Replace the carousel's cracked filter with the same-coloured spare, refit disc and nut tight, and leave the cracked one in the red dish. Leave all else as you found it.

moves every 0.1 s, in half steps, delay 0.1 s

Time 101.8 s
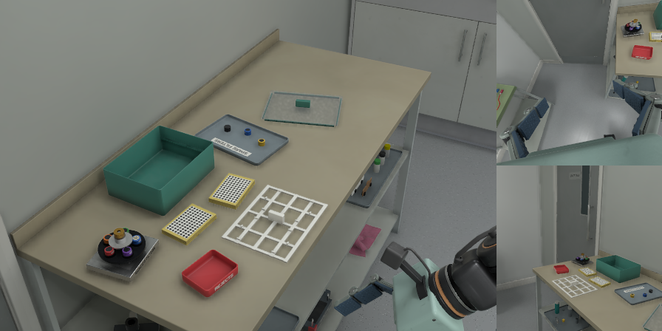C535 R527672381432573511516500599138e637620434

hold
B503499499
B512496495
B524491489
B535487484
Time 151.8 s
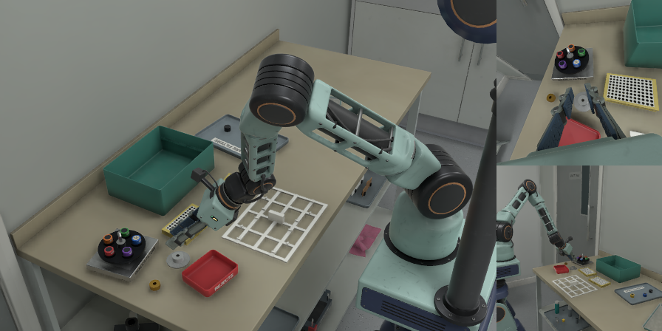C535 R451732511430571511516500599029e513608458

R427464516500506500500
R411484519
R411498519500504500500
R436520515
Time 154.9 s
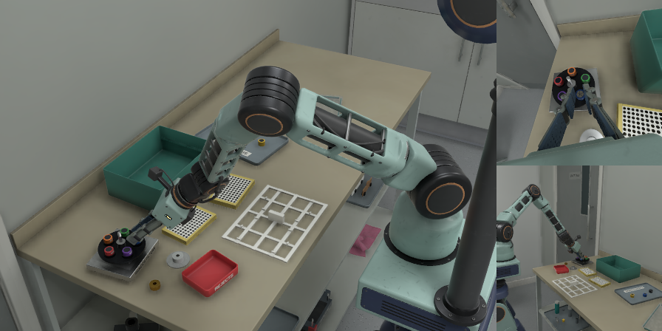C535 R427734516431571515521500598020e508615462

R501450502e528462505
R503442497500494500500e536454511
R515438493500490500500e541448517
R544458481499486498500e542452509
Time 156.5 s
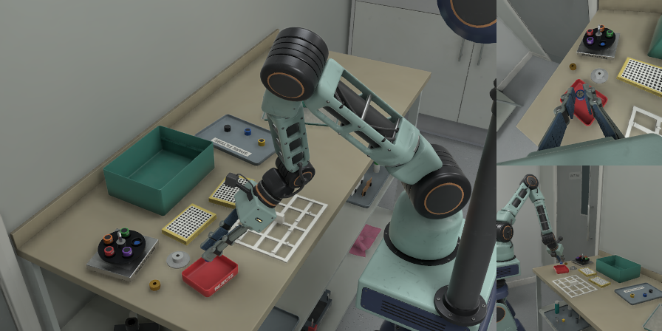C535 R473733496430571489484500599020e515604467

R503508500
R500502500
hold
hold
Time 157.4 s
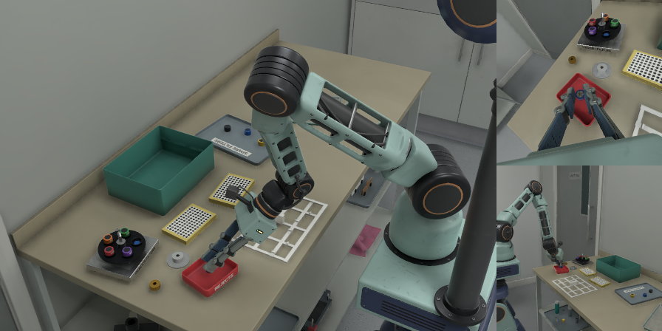C535 R473741496431571487482500598020e508613468

R500520500500500500513
R500510500
hold
hold
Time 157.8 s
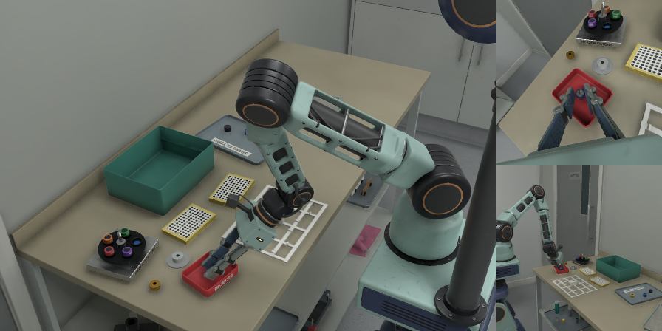C535 R473746496431571487482500598028e505618469

hold
hold
hold
R500480500e511482491
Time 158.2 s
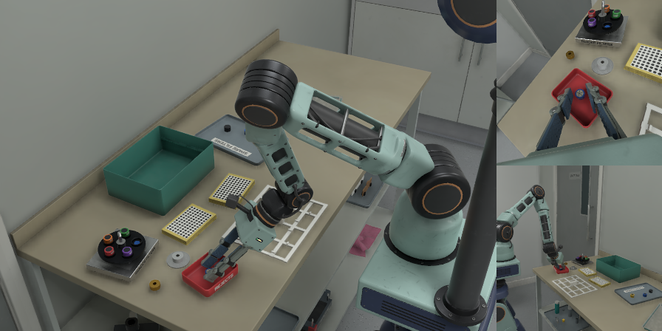C535 R472747496431571487482500598033e505618469

R498460501500502500504
R491442502500506500500
R480428507500510500500
R469408522500516500500
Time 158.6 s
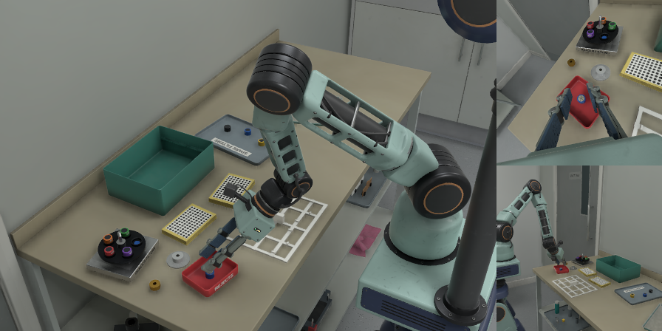C535 R471737497430571490485500599037e510610467

R464400541500522500500
R470426579500524500500e559450510
R480462615500526500500e514490528
R487488635500528500500e486514541
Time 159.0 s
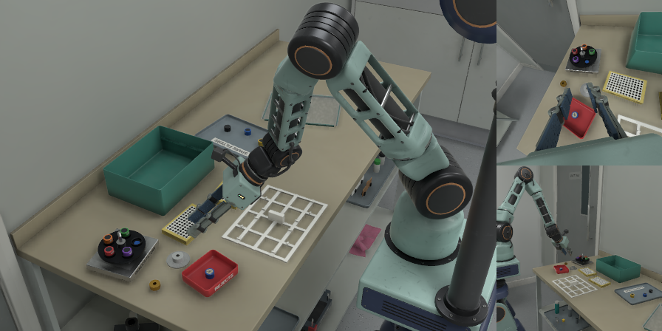C535 R465719510430571501501500600037e527594466

R493498636501526502500e474524546
R496498636501526502500e474528549
R499500636501526502500e475530551
R506500635501524502500e478530551
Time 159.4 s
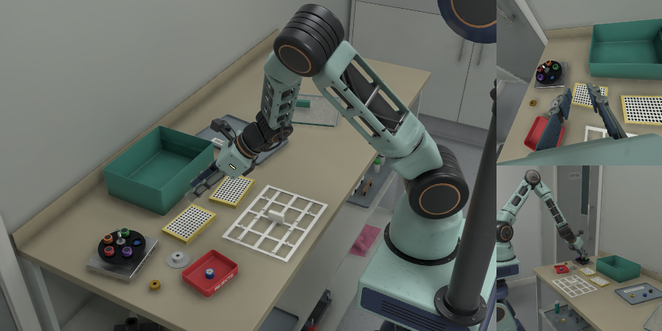C535 R463718540431571514521501598037e523598477

R511500636500524500500e480532554
R517500633500524500500
R524500632503524500500
R532500631503524500500
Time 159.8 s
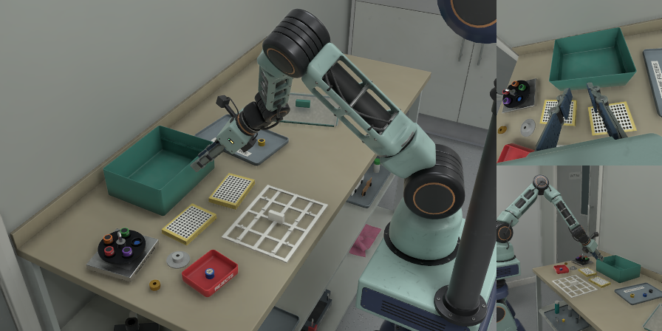C535 R466718570435571526538501592037e519605489

R539500628501524502500e494536558
R545500628501522502500e497538558
R549500624502520499500e504538560
R552500624502520499500e510538563
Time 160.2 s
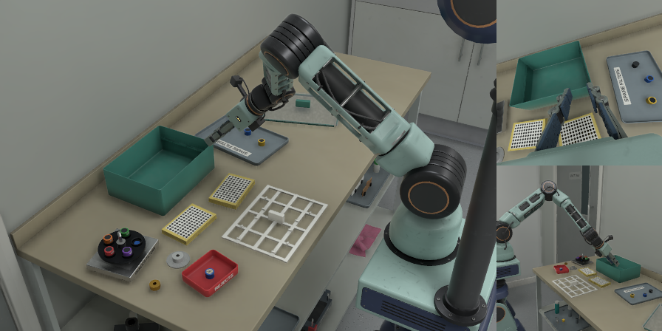C535 R475719599440571537553501585037e518612503

R553500626501522502500e512542566
R552500622501522502500e515544564
R552504622503522500500e518550564
R551520620503522500500e517562565
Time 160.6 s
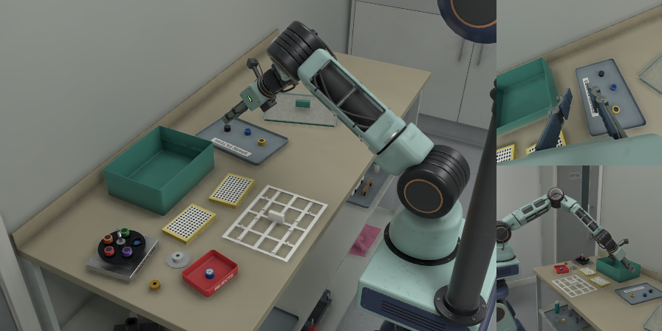C535 R487719626447572546566501575037e521621518

R545542607503524500500e514572562
R533568575503524500500e507570544
R518584542503522500500e497566527
R506572516501516502500e491552513
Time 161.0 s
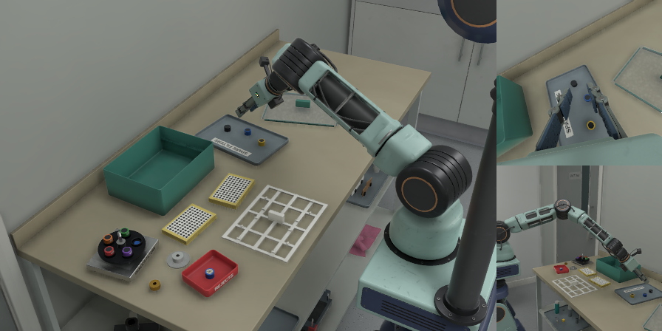C535 R496730647456572554578500563037e525636531

R498548501501510502500e491528502
R499524498
hold
R499502498
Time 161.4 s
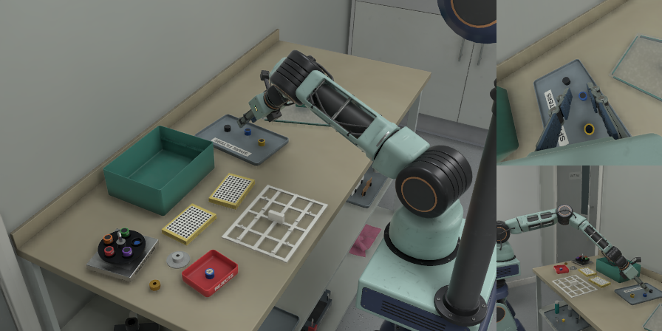C535 R496739648459571557581500558037e524644533

hold
hold
hold
R500512503
R500522506
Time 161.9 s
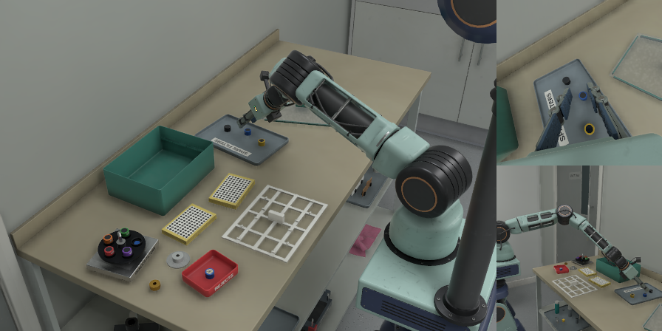C535 R496739648459571557581500558037e524645533

R500526506
R501522504
R501520502
R500518500
